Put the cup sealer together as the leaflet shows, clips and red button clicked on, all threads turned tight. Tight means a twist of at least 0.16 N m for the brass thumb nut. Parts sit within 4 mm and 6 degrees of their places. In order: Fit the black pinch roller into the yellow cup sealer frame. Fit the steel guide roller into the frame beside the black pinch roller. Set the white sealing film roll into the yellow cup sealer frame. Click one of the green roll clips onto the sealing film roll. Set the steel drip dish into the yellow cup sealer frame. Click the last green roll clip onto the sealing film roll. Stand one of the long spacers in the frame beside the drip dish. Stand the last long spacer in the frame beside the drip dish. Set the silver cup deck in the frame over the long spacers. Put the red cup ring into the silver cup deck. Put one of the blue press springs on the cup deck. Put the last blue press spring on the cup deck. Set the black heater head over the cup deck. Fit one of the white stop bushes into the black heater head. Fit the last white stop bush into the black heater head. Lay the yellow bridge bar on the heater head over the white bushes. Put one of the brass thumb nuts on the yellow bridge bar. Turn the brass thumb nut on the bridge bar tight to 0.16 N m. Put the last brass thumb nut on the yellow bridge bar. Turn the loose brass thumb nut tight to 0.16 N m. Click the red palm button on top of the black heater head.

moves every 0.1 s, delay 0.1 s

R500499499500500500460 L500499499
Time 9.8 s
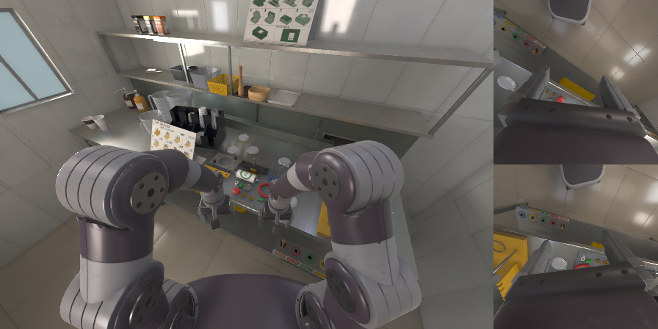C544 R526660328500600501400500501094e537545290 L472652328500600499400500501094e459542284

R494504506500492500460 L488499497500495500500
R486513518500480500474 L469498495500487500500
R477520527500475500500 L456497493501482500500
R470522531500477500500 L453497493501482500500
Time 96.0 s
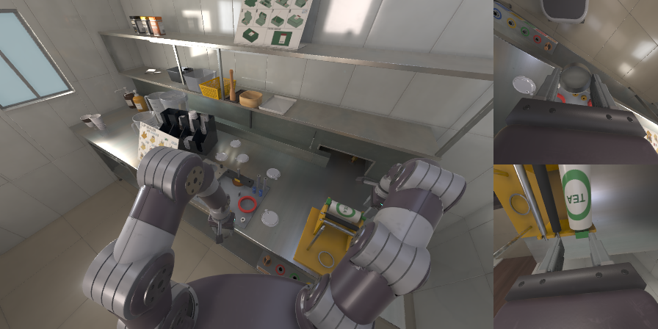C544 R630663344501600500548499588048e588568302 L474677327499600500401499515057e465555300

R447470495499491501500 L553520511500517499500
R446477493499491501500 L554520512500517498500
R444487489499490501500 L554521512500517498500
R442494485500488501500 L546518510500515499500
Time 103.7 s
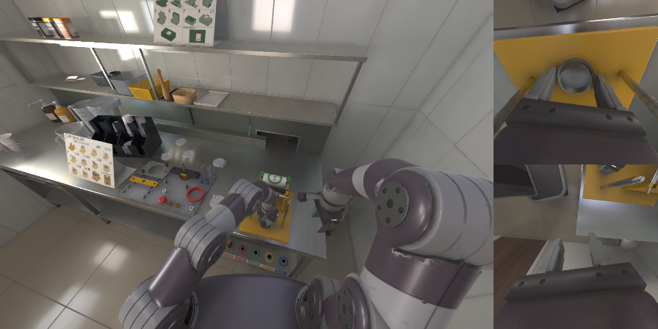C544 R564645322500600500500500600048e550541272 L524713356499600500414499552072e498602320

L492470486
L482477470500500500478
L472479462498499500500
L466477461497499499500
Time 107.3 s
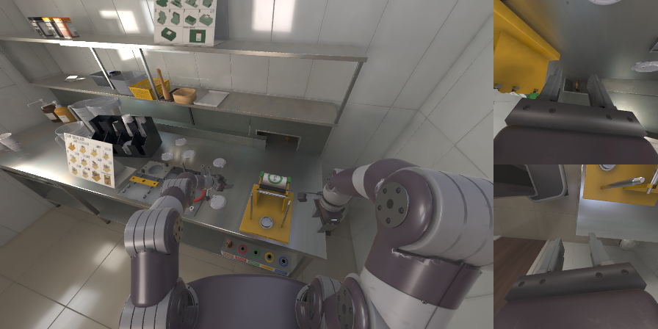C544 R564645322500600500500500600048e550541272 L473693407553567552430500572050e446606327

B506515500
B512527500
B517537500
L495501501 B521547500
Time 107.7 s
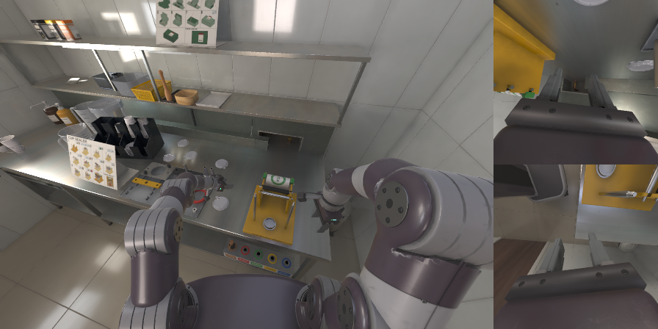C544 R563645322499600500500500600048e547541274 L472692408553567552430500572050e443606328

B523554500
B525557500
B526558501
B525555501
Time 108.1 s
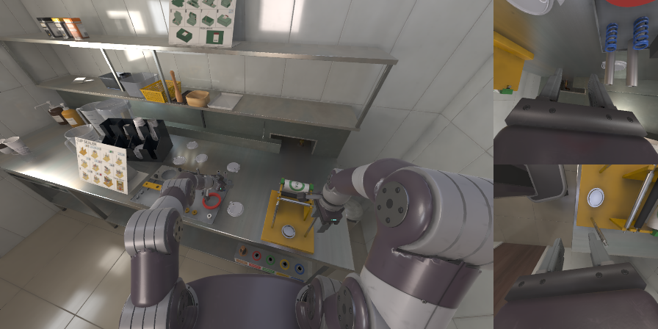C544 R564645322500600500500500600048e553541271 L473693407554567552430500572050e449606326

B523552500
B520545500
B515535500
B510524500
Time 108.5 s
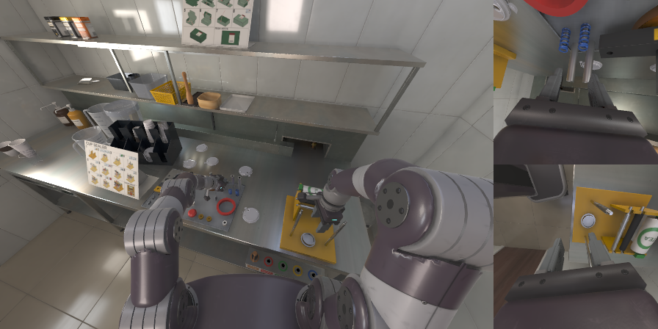C544 R565645321500600499500501600048e553541271 L474693407554567552430501572050e450606325

B505512500
hold
hold
hold
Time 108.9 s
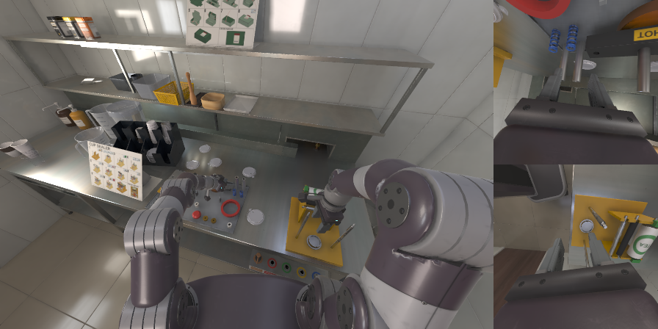C544 R565645321500600500500500600048e551541272 L474693407554567552430500572050e447606327

hold
hold
hold
hold
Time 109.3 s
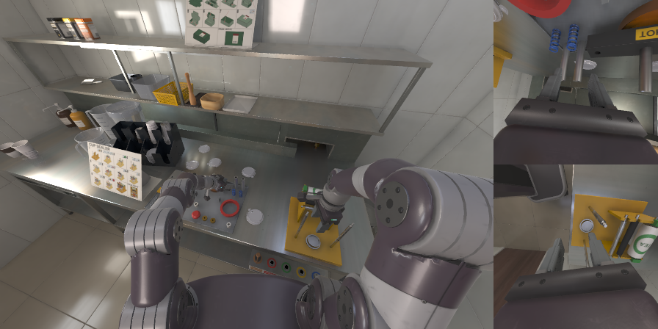C544 R564645322500600500500500600048e550541272 L473693407553567552430500572050e446606327

hold
hold
L511513515500501500486
L521527531
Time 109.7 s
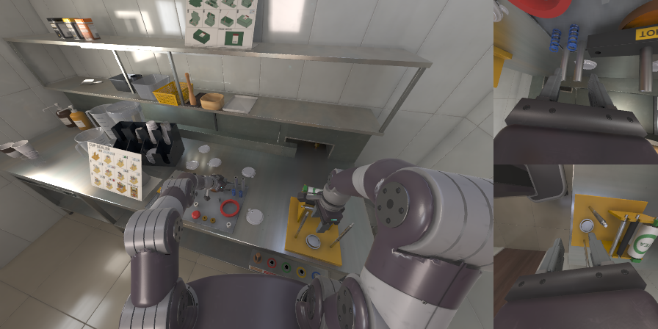C544 R564645322500600500500500600048e550541272 L473693407553567552430500572050e446606327

L524531531
L520525522500500500500
L515517513
L509509507
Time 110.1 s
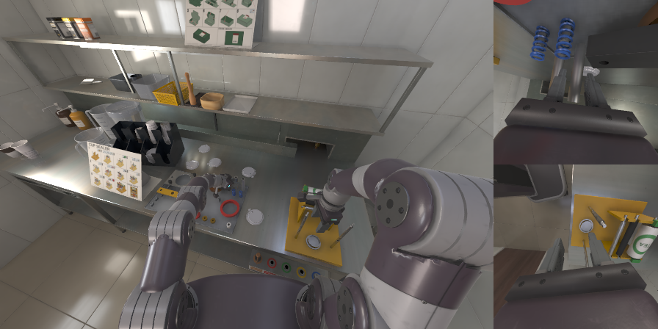C544 R564645322500600500500500600048e550541272 L483706419554568550432501573036e451624333

L505504503
L502501501501499500464
hold
L500499499500500500500
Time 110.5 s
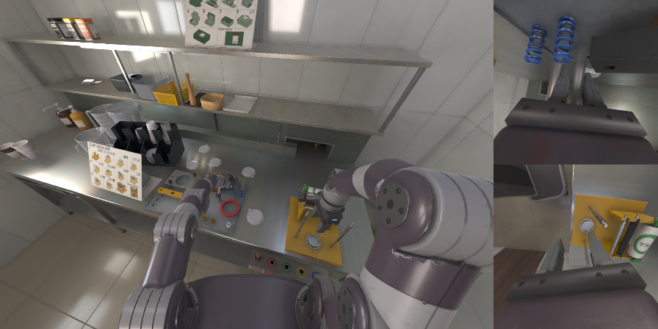C544 R564645322500600500500500600048e550541272 L485707422554567551431500572022e453629335

hold
L501499498
hold
hold
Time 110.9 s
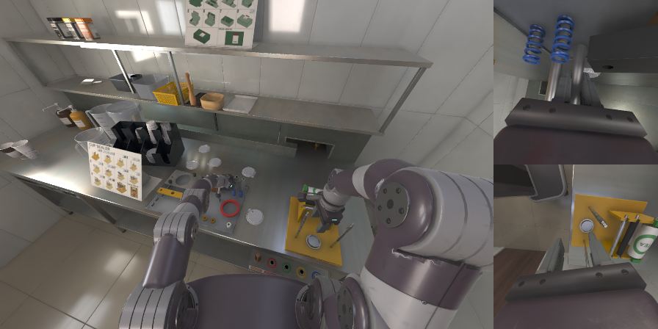C544 R564645322500600500500500600048e550541272 L485708422554567551431500572021e453629335

hold
hold
R486506507501488506500 L501486498
R472513515502475512503 L501471498
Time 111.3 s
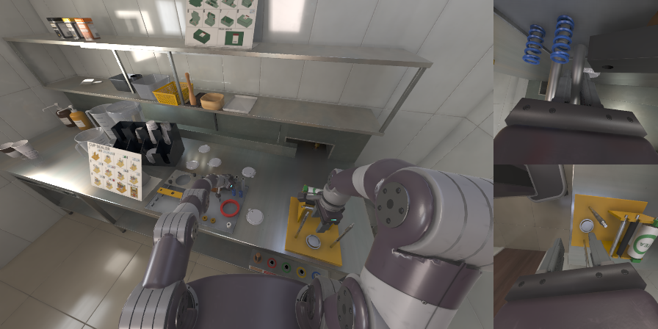C544 R563645322499600500499500600048e550541272 L485707421554567551431500572021e453629335

R466516519504470514500 L501458498
R466516521507469515500e505508532 L502451499e500477500
R467516523509470514500e504505520 L506444502503501500500e503456497
R468516525511470513500e503516530 L511440504507501500500
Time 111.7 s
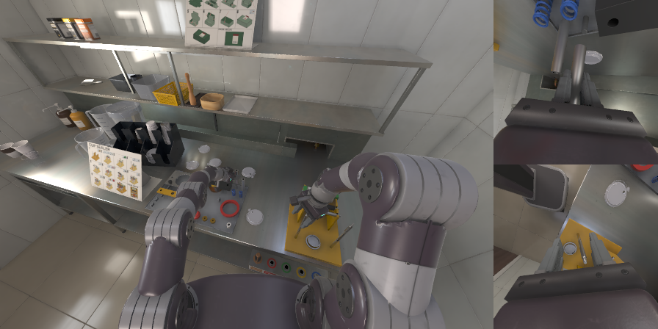C544 R549653331479598501457490590051e552545283 L485690422554567551431500573021e453618333

R469517527513470512500e502519531 L519440502508502500500
R470517530515471511500e501519531 L528442500507503499500
R472517532518472510500 L536448494506505499500
R474517535521473508500 L542450489505507499500
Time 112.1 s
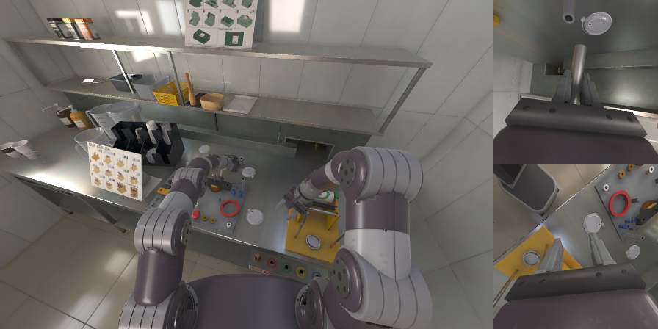C544 R536660343462592506427466560051e552552295 L495666423556561556433492574021e457598330

R476517536523475505500 L544453486504507499500
R477517538524476502500 L545454486504507499500
R480516539525477500500 L544454486504508499500
R482516540526477498500 L542453486504508499500
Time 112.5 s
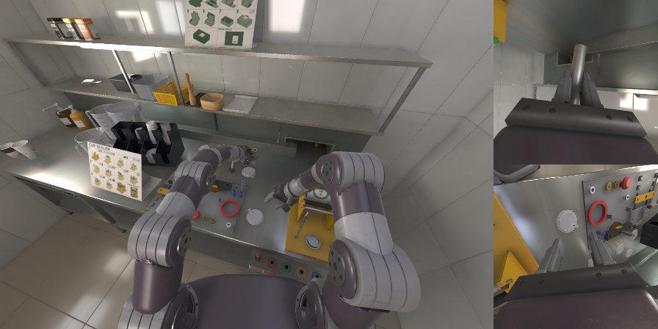C544 R526668359453586518415450516051e551562305 L513647418562557554441488580021e464586325

R483517540527478496500 L541451486505507498500
R484517538526479494500 L539450486506506497500
R484518537526480492500 L537448485507505497500
R483519537526481491500 L534452486507505497500
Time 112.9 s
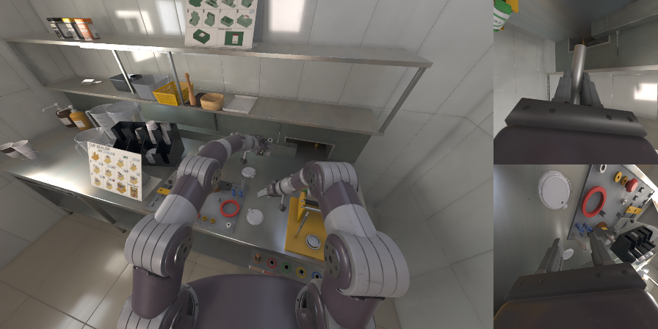C544 R519676376450580533414459470051e548575312 L531626412568551552448483584021e470577319

R479522541524484492500 L521469491
R474526547523486492500
R471528549522487492500
R472525547520488493500 L498500500
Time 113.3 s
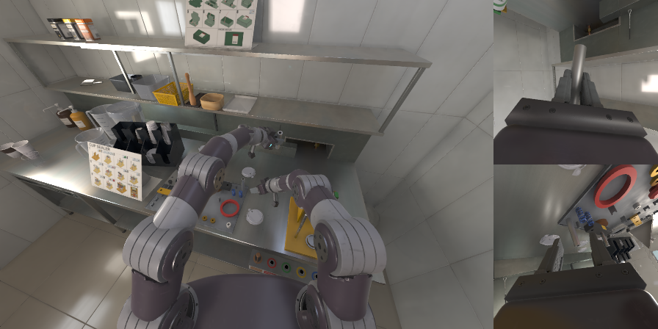C544 R511685393450574545420481443051e543593318 L538616410571547552451480585021e473572317

R481515531514493496500
R491506513508497498500
hold
R499498499
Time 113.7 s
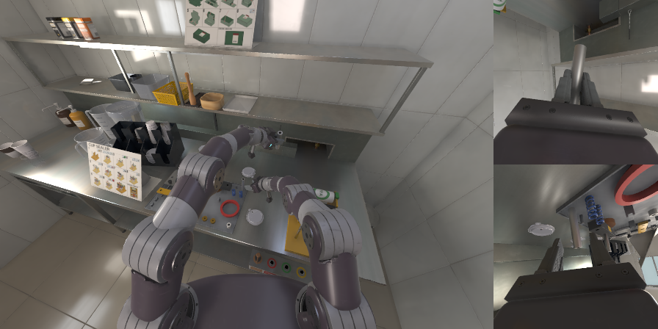C544 R504693406449568553428499431051e539608322 L538616409571547552451480585021e473572315

hold
hold
hold
hold
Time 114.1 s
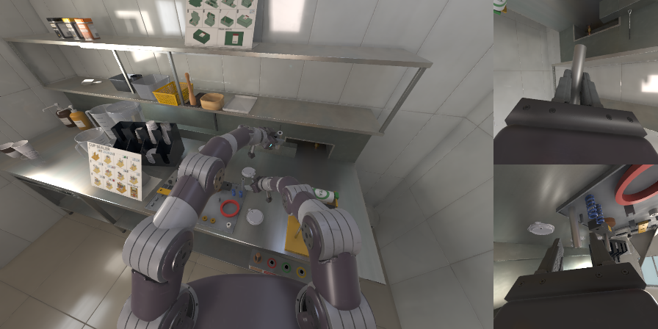C544 R503693406449567553427500431051e539609322 L538616410571547552451480585021e473572316

hold
hold
L499498497
L499498497
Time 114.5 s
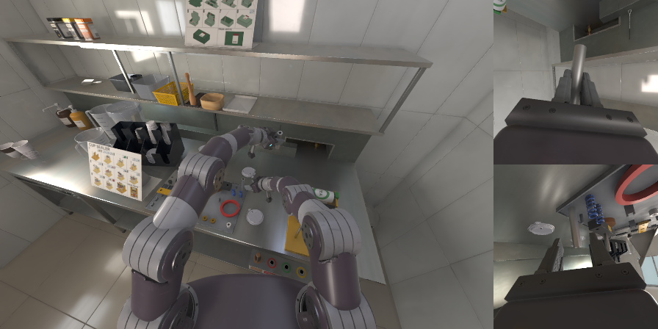C544 R503692406449567553427500431051e539609322 L538616410571547552451480585021e473572316

hold
L499499498
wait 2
R488512513501499500485
R477525526502499500500
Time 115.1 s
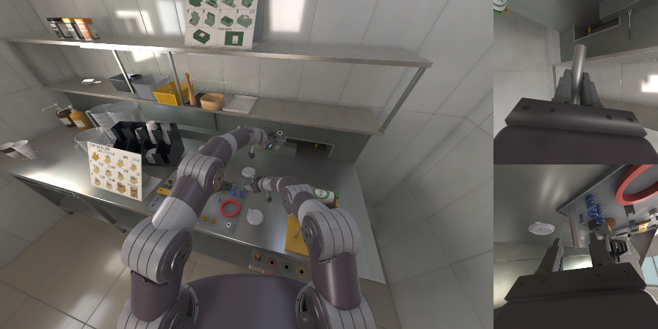C544 R503693407449567554427500431050e539609322 L538616409571547552451480585021e473572316

R476528526
R481523520
R488514512
R492509507
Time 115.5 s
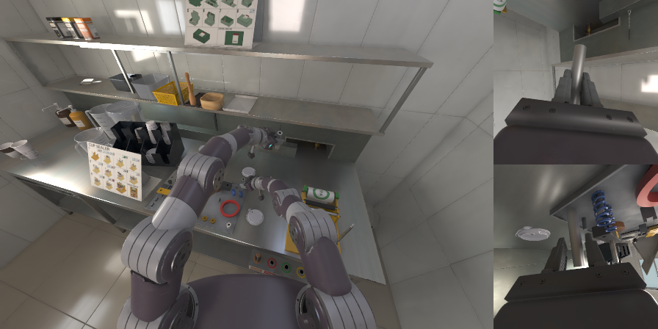C544 R494704417448567553428500430036e534624329 L538616409571547552451480585021e473572315

R495503503
hold
R500499499
hold
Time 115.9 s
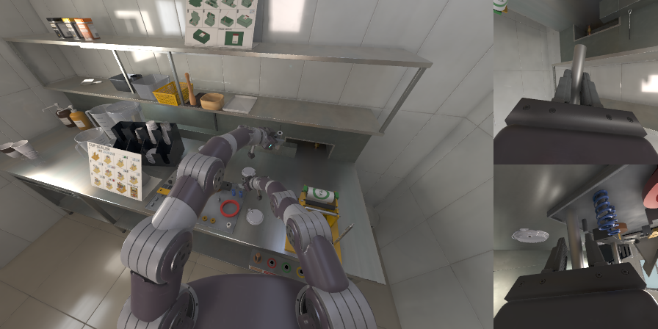C544 R492706419448567554428501431036e533629331 L538616409571547552451480585021e473572315

hold
R500499498500500500464
hold
hold
hold
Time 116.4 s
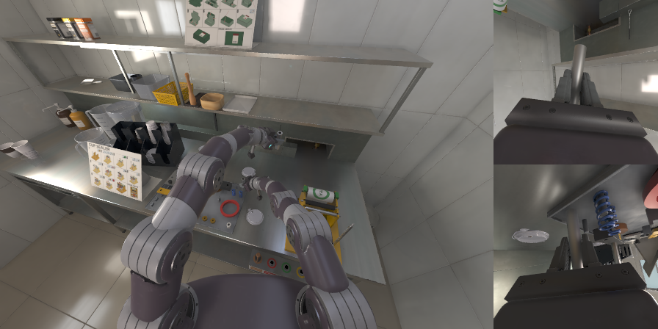C544 R492706419449567554428501431024e533629331 L538616409571547552451480585021e473572315

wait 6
R500486498
R501472497
R501459497e500460501 Le500502502
R503454494499500500500
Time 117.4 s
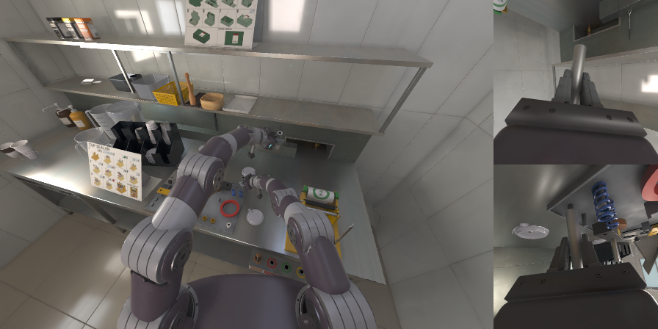C544 R492701419449567554428501431024e533624330 L538616409571547552451480585021e473572315

R511458479494501498500
R521468462487501497500
R528475452483502497500
R531481447482502497500
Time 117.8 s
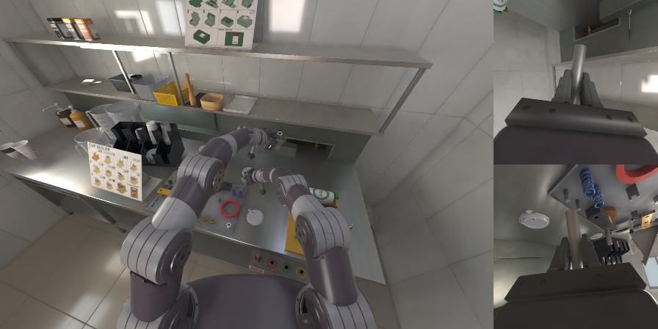C544 R497685411451572549427496432024e535601328 L538617409571547552451480585021e473573315

R532483445482502496500
R532482445483503495500 L499502497499500500500
R532482445484504495500 L496517490492500503500
R531482446485504495500 L493534482485500506500
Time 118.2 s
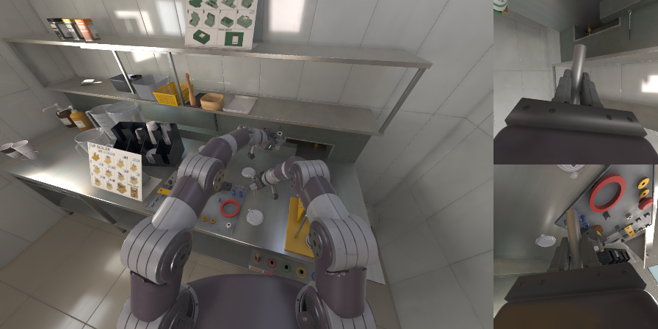C544 R510677389456584532423484438024e540580320 L538617409571547552451481585021e473573315

R531482445485504494500 L491543478481500507500
R532481446486505493500 L491542478481500507500
R533481447487505492500 L494525486488500505500
R533481448488506491500
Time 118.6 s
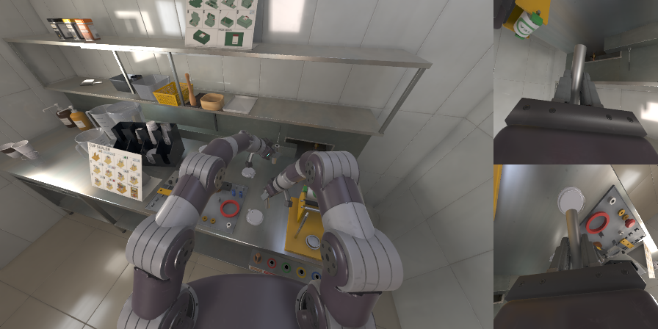C544 R524670367465592517418479447024e545565310 L535633401566565538452498588021e473573318

R534480449489506490500 L499499498
R535479448490507490500
R535479450491508489500
R536478451493508487500
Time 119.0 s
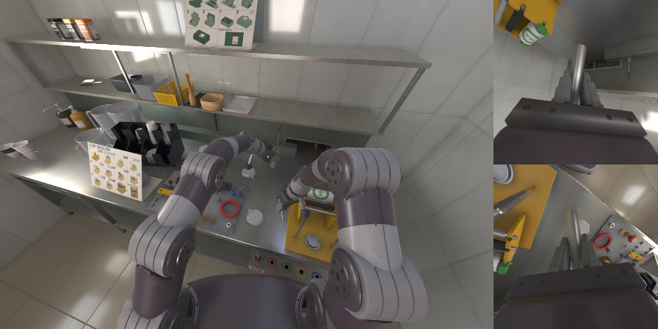C544 R538662345478597506411482459024e548553297 L534636400565568535452500588021e474573318

R537477453495509486500
R536477456497509486500
R523486472498506490500
R508494489
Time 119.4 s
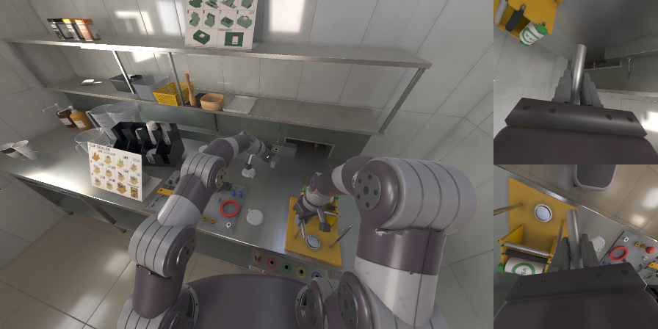C544 R554653326496600501404497471024e549544279 L534636400565568535452500588021e474573318

hold
hold
hold
hold
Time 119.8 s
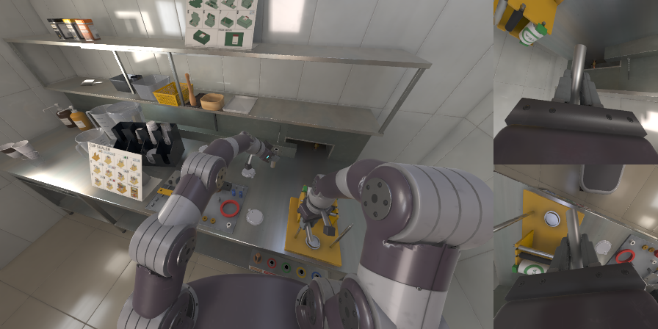C544 R556652324500600500404500473024e549543277 L534636400565568535452500588021e474574318

hold
hold
hold
L499499499
